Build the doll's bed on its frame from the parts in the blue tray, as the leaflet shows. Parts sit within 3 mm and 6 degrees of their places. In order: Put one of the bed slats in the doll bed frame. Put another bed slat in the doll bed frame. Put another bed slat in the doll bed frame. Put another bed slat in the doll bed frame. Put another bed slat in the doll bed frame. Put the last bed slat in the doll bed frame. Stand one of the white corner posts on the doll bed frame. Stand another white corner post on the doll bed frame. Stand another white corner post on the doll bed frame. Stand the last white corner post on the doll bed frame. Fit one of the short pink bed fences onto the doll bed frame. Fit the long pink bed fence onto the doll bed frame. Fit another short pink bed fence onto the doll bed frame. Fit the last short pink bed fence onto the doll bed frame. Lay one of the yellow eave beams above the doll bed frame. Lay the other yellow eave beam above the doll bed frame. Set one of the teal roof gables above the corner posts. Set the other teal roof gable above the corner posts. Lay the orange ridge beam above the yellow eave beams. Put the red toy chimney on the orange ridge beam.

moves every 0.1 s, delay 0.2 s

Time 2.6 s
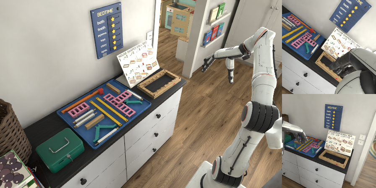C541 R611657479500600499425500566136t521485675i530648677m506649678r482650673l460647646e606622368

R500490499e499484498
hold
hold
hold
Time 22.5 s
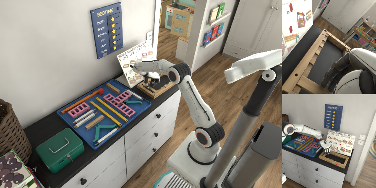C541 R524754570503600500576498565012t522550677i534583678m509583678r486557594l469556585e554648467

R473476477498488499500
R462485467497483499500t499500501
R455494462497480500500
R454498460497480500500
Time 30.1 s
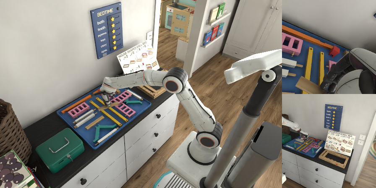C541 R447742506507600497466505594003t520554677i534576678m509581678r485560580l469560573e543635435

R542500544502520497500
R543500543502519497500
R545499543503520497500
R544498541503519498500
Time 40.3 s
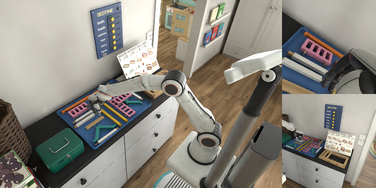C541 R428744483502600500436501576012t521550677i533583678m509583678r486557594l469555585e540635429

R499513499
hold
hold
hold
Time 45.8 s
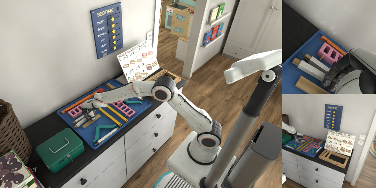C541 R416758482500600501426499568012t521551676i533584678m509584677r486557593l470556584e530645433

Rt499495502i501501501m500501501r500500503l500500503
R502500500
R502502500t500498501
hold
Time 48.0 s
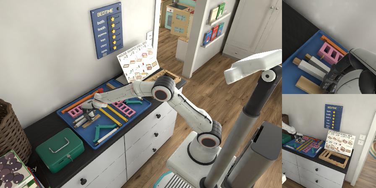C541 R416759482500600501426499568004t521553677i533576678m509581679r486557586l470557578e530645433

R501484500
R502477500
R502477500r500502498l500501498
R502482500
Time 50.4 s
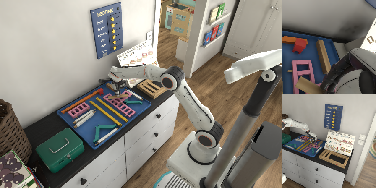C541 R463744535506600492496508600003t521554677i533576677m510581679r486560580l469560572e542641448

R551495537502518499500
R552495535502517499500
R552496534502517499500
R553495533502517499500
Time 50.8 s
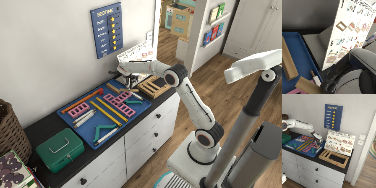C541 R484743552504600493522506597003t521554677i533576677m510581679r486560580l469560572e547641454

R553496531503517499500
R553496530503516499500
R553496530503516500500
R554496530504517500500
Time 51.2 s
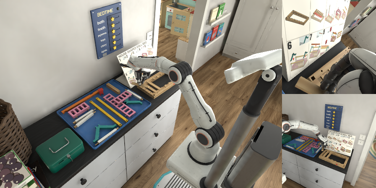C541 R506741566503600495546504589003t521554677i533576677m510581679r486560580l469560572e553642460

R553496529504516500500
R552496528504516500500
R549499525504515500500
R536509518504511500500
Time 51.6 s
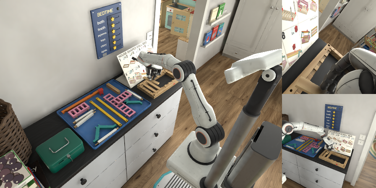C541 R529739580500600499567501575003t521554677i533576677m510581679r486560580l469560572e560643467

R523520511502507500500
R510521504
R503517500501501499500
R501508498
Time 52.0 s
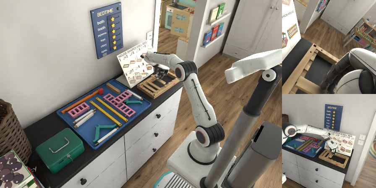C541 R543745587499600502577499564003t521554677i533576677m510581679r486560580l469560572e564647472

hold
hold
hold
hold
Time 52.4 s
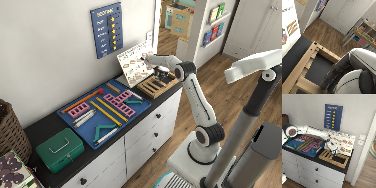C541 R543748587500600503577498564003t521554677i533576677m510581679r486560580l469560572e563648474

hold
R500499498
R499499497
hold
R500499499
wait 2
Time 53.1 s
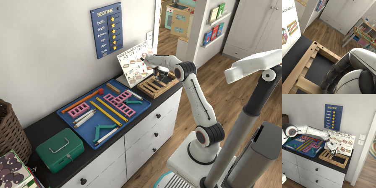C541 R543748587500600503577498564003t521554677i533576677m510581679r486560580l469560572e563648473

R499501499499500498500
R498502500497501496500
R497503500496501496500
R497502499497501496500
R499503499498500498500
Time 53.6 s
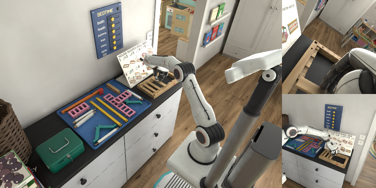C541 R543749587503600501577497563003t521554677i533576677m510581679r486560580l469560572e562651475

R500503499
R501503499
R500502499
R499501500
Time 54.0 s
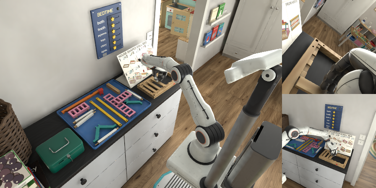C541 R542751587506600497578497563003t521554677i533576677m510581679r486560580l469560572e560655477

R499499501
R499500500501500500500
R500500500
R500500499502500502500
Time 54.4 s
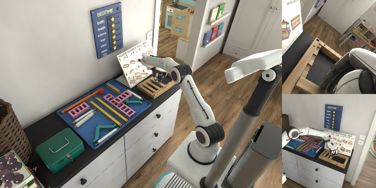C541 R542752588506600497578497563003t521554677i533576677m510581679r486560580l469560572e560655477

R501502499503500503500
R501502498
R501502498501500501500
R501502498501500501500
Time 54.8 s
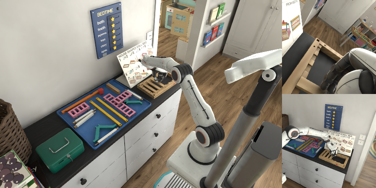C541 R542753588504600500578497563003t520554676i533576677m510581680r486560580l469560572e560654476

R501502498501500501500
R502501499
hold
R503501500
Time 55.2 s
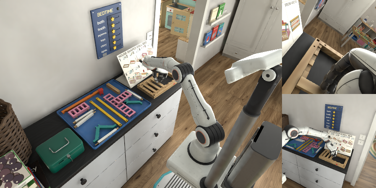C541 R542753588502600501578497563003t520555676i533576678m510582680r486560580l469560572e561652476

R503500501
hold
R503499501
hold
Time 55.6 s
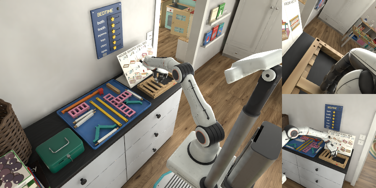C541 R542754588502600501578497563002t520554676i533573677m510581679r486560580l469560572e561653476

R502500501
R501500500
R500500499
hold
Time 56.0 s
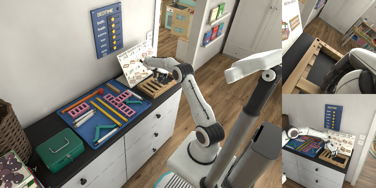C541 R543754588502600501578498563002t520553677i533573677m510580679r486560580l469560572e561653476

hold
Rt502511497i500501500m499494497r499501500l501499501
Rt502505499i501504501m499497498r500498503l500500504
Rt502499500i501508502m499501499r500498507l500499507
Rt502497500i501509502m500502499r500497512l501497507
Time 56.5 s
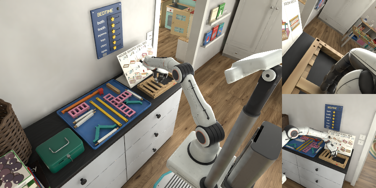C541 R542754588502600501578497563003t520553677i533573676m509580679r486560580l469559573e561653476

Rm500502499l501498505
Rt501497500i500502500r500500506
Rt501497500l500500502
Rl500500502
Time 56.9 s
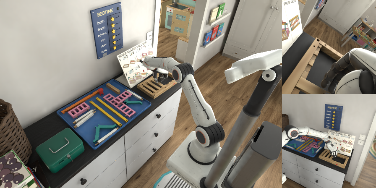C541 R543754588502600501578497563010t521551676i534583679m509582678r486557592l469557581e561653476

Rl500500502
Rt501498501l501499502
hold
hold
hold
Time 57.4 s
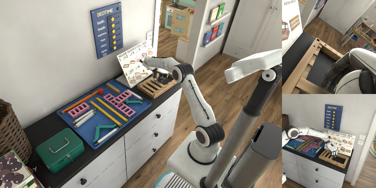C541 R543754588502600501578497563011t521550676i533582678m509583678r486557594l470556584e561653476

Rt501499500
R500494498
R500484498
R495473496500499500500t499500500
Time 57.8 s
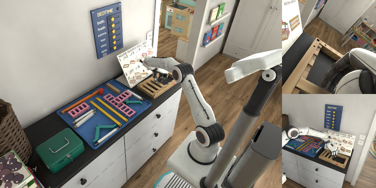C541 R543754588502600501578497563011t522550677i533582678m509583678r486557594l470556584e561653476

R487465492500498500500t499501500
R476465485500496500500
R465468478501494500500
R460474474501492501500i500501500m500501500
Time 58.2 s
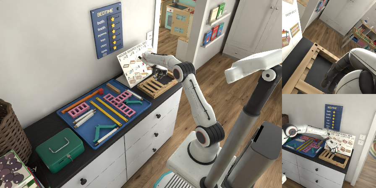C541 R538743586502600502576497565012t521550677i533582678m509583678r486557594l470556584e561649473

R463478475501493501500
R467480478501494501500
R473484482501495501500
R479487485500495501500
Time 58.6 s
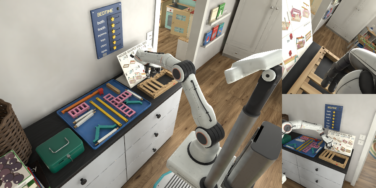C541 R522732576501600504569496572012t521550677i533583678m509583678r486557594l470556584e558642464

R486491489500497501500
R492494494500498501500
R497497497
hold
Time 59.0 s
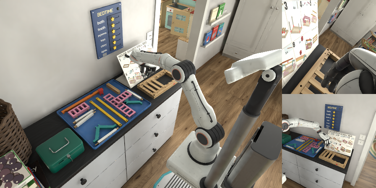C541 R513727570500600506565496576012t521550677i534583678m509583678r486557594l470556584e557639459

R501499499
hold
B502502500
B508509500
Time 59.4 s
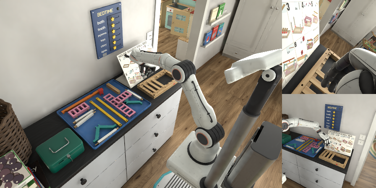C541 R513727570500600505564496577012t521550677i534583678m509583678r486557594l470556584e557638459

B517519500
B525528500
B532535500
B537541500
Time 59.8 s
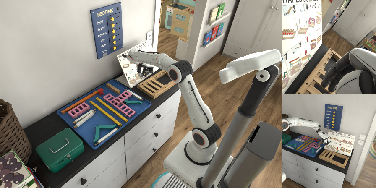C541 R506727569499600505564497577012t521550677i534583678m509584678r486557594l470556584e552638458

B541545500
B542547500
B541546500
B540544499
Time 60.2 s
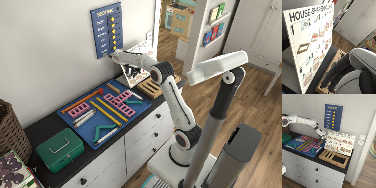C541 R481727566499600505564497577012t521550677i534583678m509584678r486557594l470556584e529638455

B535538500
B529532500
B521524500
B514516500
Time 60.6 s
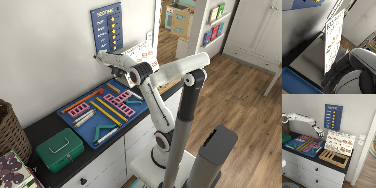C541 R457727563500600505564496577012t521550677i534583678m509584678r486557594l470556584e503638452

hold
hold
hold
hold
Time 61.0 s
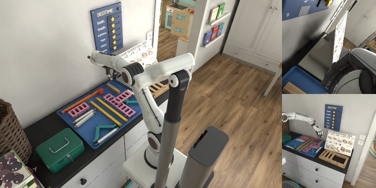C541 R449727562500600505564496576012t521550677i534583678m509584678r486557594l470556584e494638451

hold
hold
hold
R499507504499502500500
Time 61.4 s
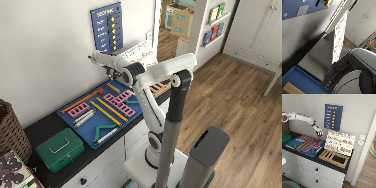C541 R450727562500600505564496577012t521550677i534583678m509584678r486557594l470556584e494638451

R496515508498504500500
R494525512497505499500
R494528513497505499500
R496530510498504500500
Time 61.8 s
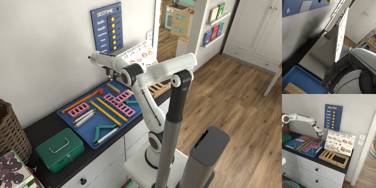C541 R449731565500600503567498574012t521550677i534583678m509584678r486557594l470556584e492642454

R498525505499503501500
R500518501
R500512500
R500507499501500500500
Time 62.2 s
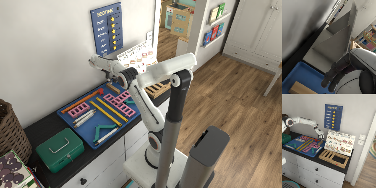C541 R447743569501600499571500570012t521550677i534583678m509584678r486557594l470556584e487653462

hold
hold
hold
R501499499
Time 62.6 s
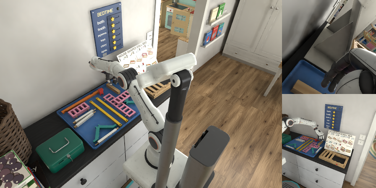C541 R447746569501600500572499570012t521550677i534583678m509584678r486557594l470556584e486654462

hold
R501503499
R501511500
R501517500
R501517499
R501512498
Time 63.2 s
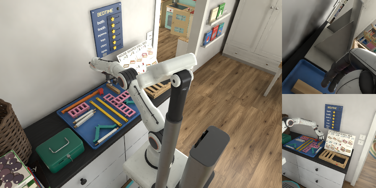C541 R447748569501600500571499570012t521550677i534583678m509584678r486557594l470556584e486655463

R500505499
hold
hold
hold
